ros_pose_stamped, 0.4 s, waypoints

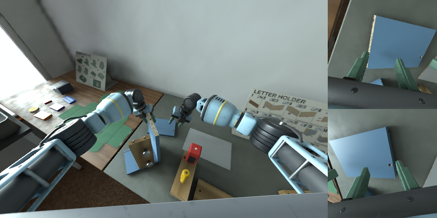R 584 -96 829, 8 34 -94, -19 -92 -35, 52. L 614 60 827, -8 -33 -94, -20 -92 34, 51. Base. Head -3 45. Camera 165 -5 1375, 71 -4 -70, -5 -100 0
right_pose: {position: {x: 0.5839, y: -0.0955, z: 0.8289}, orientation: {x: -0.978, y: 0.103, z: -0.021, w: 0.178}}
right_gripper: {position: 0.0521}
left_pose: {position: {x: 0.6142, y: 0.0604, z: 0.8274}, orientation: {x: 0.979, y: -0.107, z: -0.021, w: 0.171}}
left_gripper: {position: 0.0509}
base: {forward: 0.0000, left: 0.0000, turn_left: 0.000}
head: {pan: -0.052, tilt: 0.778}

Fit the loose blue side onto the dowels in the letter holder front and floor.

right_pose: {position: {x: 0.5829, y: -0.0928, z: 0.8182}, orientation: {x: -0.979, y: 0.103, z: -0.021, w: 0.173}}
left_pose: {position: {x: 0.6151, y: 0.0594, z: 0.8180}, orientation: {x: 0.979, y: -0.106, z: -0.022, w: 0.170}}
base: {forward: 0.0000, left: 0.0002, turn_left: 0.000}
